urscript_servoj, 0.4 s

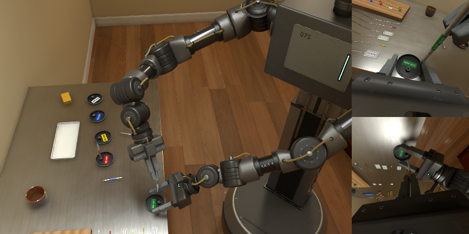R joints 63 37 -52 69 -75 -2 40, 649 -241 1004, 22 56 -80, -94 33 -3, 5. L joints 52 -18 -78 33 -1 -17 -125, 676 -224 900, 67 -56 -49, -64 -77 0, 65. Torso joints 842. Camera 1123 257 1961, -53 -46 -71, -65 76 -1
servoj([1.1037, 0.6381, -0.9028, 1.2107, -1.3077, -0.0268, 0.6983]) # right
rq_move(244) # right
servoj([0.8990, -0.3185, -1.3547, 0.5781, -0.0250, -0.2971, -2.1838]) # left
rq_move(104) # left
set_torso([0.842])

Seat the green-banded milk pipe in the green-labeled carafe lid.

servoj([1.1541, 0.5747, -1.0419, 1.0708, -1.2319, 0.0436, 0.6877]) # right
rq_move(255) # right
servoj([0.8999, -0.3238, -1.3546, 0.5624, -0.0262, -0.2888, -2.1836]) # left
rq_move(122) # left
